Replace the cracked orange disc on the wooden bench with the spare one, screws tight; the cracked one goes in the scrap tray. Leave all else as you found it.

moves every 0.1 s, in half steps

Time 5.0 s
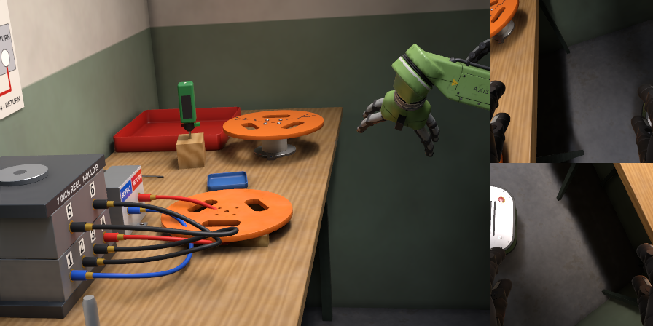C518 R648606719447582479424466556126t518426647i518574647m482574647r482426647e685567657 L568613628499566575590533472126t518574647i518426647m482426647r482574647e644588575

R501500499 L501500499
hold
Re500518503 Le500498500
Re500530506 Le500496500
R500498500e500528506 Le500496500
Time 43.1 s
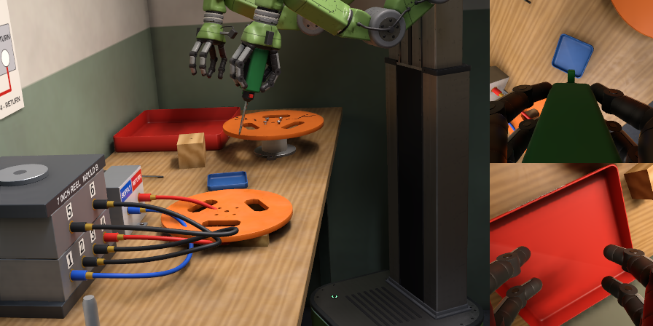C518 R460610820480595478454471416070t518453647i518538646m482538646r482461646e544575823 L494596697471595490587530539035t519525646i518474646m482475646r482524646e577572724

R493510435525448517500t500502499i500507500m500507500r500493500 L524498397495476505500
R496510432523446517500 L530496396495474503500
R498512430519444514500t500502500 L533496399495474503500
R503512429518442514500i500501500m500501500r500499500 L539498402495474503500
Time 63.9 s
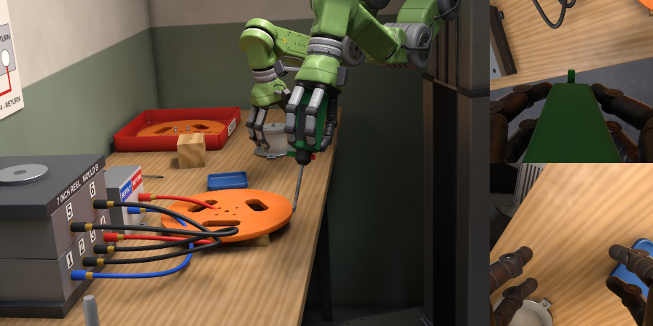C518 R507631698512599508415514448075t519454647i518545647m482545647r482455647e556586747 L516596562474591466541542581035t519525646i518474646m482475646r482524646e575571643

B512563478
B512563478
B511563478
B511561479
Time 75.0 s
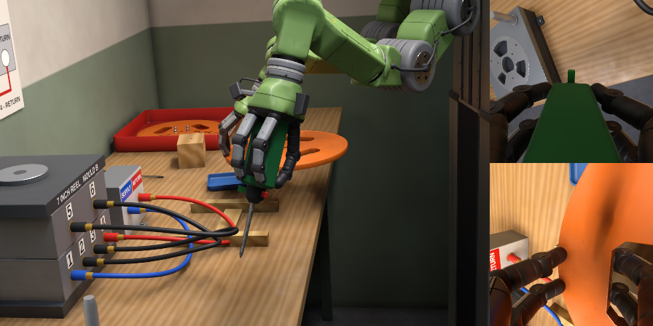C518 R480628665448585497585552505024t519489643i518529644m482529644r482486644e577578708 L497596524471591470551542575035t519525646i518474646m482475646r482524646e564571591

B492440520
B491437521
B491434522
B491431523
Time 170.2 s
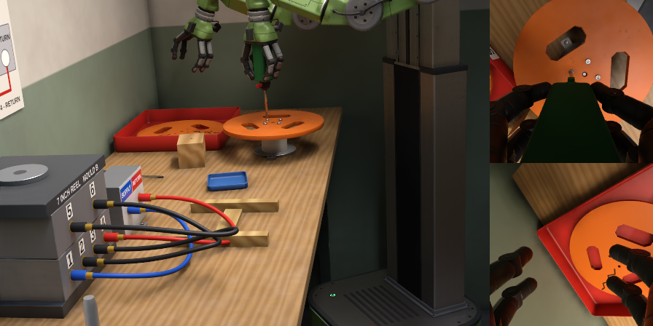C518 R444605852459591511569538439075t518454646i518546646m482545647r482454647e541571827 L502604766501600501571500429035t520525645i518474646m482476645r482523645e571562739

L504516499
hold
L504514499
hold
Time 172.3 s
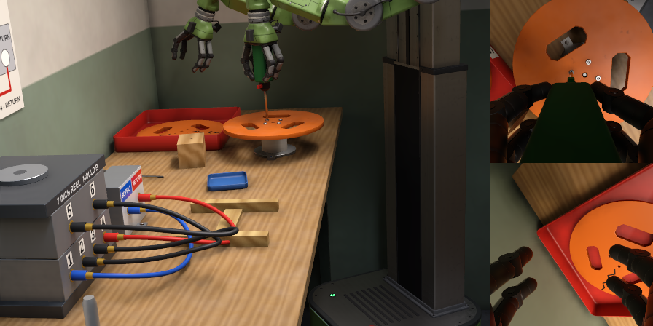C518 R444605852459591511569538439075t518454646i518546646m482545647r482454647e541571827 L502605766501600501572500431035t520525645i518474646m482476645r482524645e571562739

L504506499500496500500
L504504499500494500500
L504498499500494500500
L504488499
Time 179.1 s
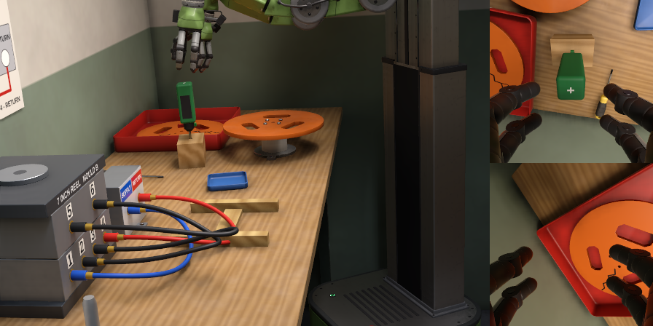C518 R444606852459591511569538439075t518454646i518546646m482545647r482454647e541570827 L453588749478597503499502400062t518539647i518461647m482461647r482539646e536555738

L527476496504500527500
L519484498502500519500
L509492498502500511500
hold
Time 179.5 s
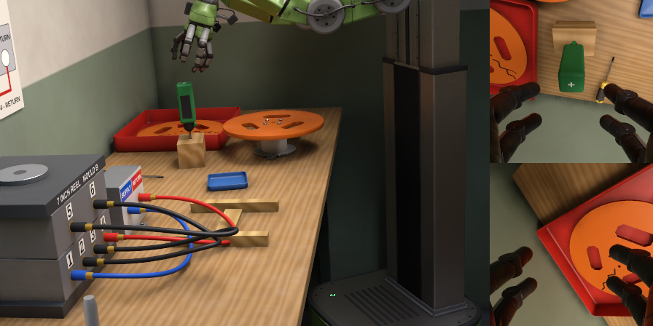C518 R444605852459591511569538439075t518454646i518546646m482545647r482454647e541570827 L456585749466594505498504400062t518539647i518461647m482461647r482539646e545562737

hold
hold
hold
hold
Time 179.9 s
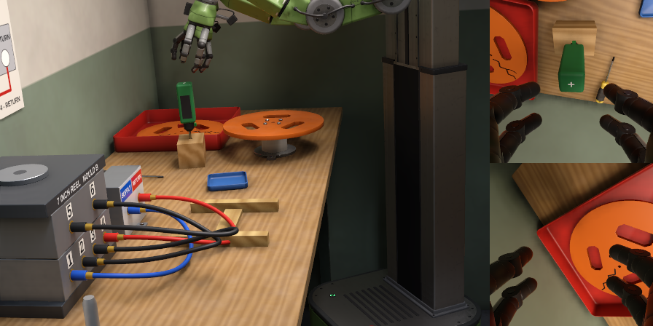C518 R444606852459591511569538439075t518454646i518546646m482545647r482454647e541570827 L455585749466594505498504400062t518539647i518461647m482461647r482539646e545562737

L504498499
hold
hold
hold
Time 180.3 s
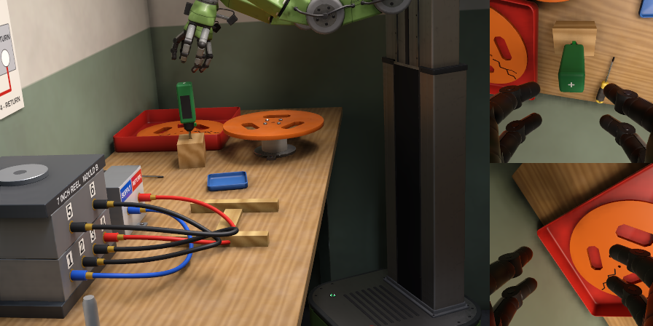C518 R444606852459591511569538439075t518454646i518546646m482545647r482454647e541570827 L455585749466594505498504400062t518539647i518461647m482461647r482539646e545562737

hold
hold
hold
hold
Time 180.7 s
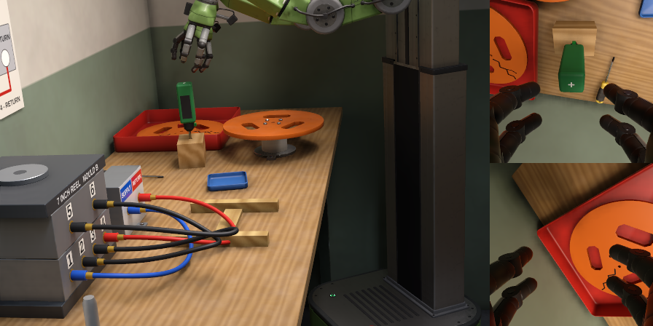C518 R444606852459591511569538439075t518454646i518546646m482545647r482454647e541570827 L455585749466594505498504400062t518539647i518461647m482461647r482539646e545562737

done
